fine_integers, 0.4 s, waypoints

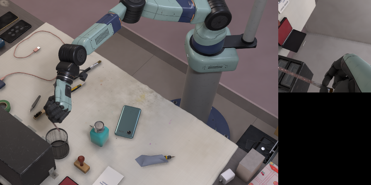R 727 500 246, 76 35 -55, -42 91 0, 0, tips 18 36 106, 19 53 108, 7 44 66, -10 42 59, -21 41 54. Camera 590 1421 1574, -11 -60 -79, -99 12 5
72676,50007,24617,-4667,21153,2499,0,1770,3581,10649,1901,5255,10806,658,4416,6643,-1017,4202,5946,-2137,4055,5398

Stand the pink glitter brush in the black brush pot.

72717,49927,22676,-4608,21013,2552,0,1785,3863,10528,1940,5038,10691,657,4417,6753,-1024,4203,5900,-2097,4060,5380
